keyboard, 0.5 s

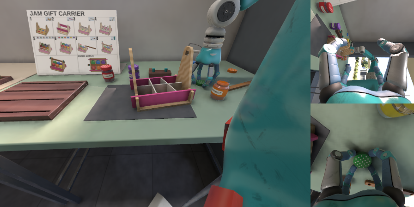R 192 188 394, 0 100 0, 100 0 0, 45, tips 0 -29 123, 29 0 123, 0 30 123, -29 0 123. L -222 -31 133, 51 1 86, -61 -71 37, 91, tips 0 52 123, 52 0 123, 0 -52 123, -53 0 123. Base. Head -49 38. Camera 184, 0 61 79, 100 0 0

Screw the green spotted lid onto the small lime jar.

R> x23 thumb 0 22 -11 index -29 0 -16 middle 0 -30 -16 ring 29 0 -15 L> x1
